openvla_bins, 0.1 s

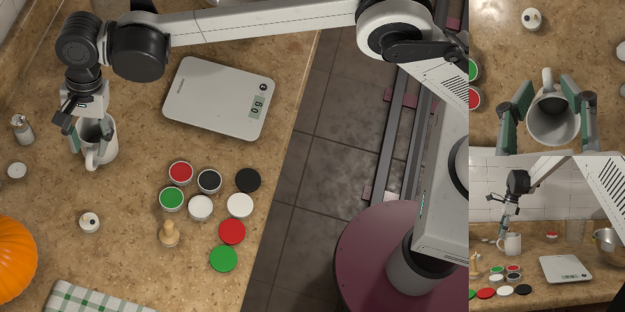R -282 -17 1267, -10 71 70, -99 -14 0, 38. Camera 1236, 6 -46 -89

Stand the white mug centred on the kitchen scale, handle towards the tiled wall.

127 130 131 128 128 128 77
